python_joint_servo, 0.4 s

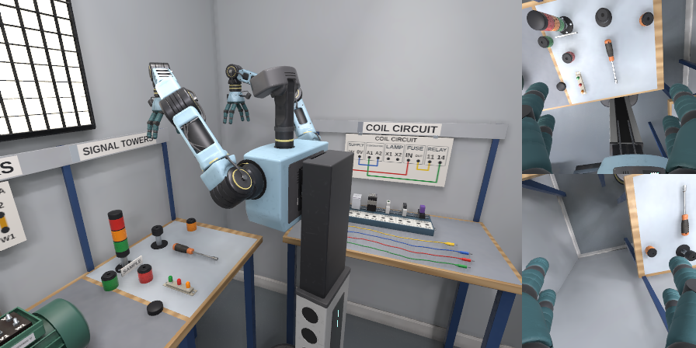R joints 151 23 -139 55 -38 110 106, 494 -267 546, 0 0 -100, 0 100 0, 112, tips 19 -66 131, 19 66 131, -19 66 131, -19 -66 131. L joints 142 4 -133 43 -31 108 -62, 516 116 530, 0 0 -100, 0 -100 0, 112, tips 19 66 131, 19 -66 131, -19 -66 131, -19 66 131. Torso joints 783. Base. Camera -391 727 674, 57 -77 -29, -80 -59 -2
right.servo_j([2.627, 0.410, -2.425, 0.962, -0.671, 1.915, 1.858])
right.gripper.move(0.112)
right.move_thumb(0.019, -0.066, 0.131)
right.move_index(0.019, 0.066, 0.131)
right.move_middle(-0.019, 0.066, 0.131)
right.move_ring(-0.019, -0.066, 0.131)
left.servo_j([2.481, 0.074, -2.329, 0.758, -0.538, 1.885, -1.084])
left.gripper.move(0.112)
left.move_thumb(0.019, 0.066, 0.131)
left.move_index(0.019, -0.066, 0.131)
left.move_middle(-0.019, -0.066, 0.131)
left.move_ring(-0.019, 0.066, 0.131)
torso.move(0.783)
base.move(0.000, 0.000, 0.000)

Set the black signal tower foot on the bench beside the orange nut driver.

right.servo_j([2.633, 0.413, -2.425, 0.970, -0.670, 1.914, 1.861])
left.servo_j([2.486, 0.078, -2.328, 0.768, -0.537, 1.882, -1.081])
base.move(0.026, 0.000, -0.014)
